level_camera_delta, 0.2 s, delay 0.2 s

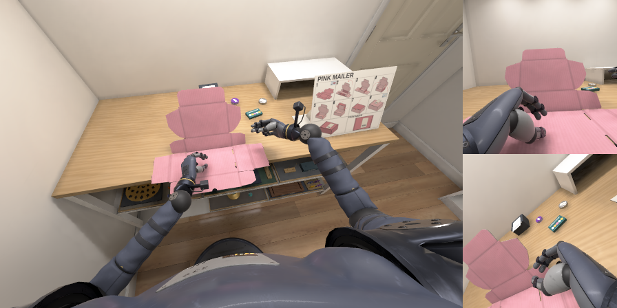R 100 482 479, -94 33 4, 16 34 93, 12, tips 15 33 125, 24 60 126, 6 60 125, -10 40 66, -21 39 59. L -117 573 374, 43 64 64, 40 50 -77, 16, tips 5 -26 125, 24 -57 125, 6 -57 126, -10 -40 66, -22 -39 60. Base. Head -10 55. Camera 1412, 0 81 58, 100 0 0

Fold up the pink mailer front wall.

R522507455526495477490t500504500i500497500m500497500l500500500 L498500509485527520490t509489499i500500500m500500500r500500500l500500500 B500500500
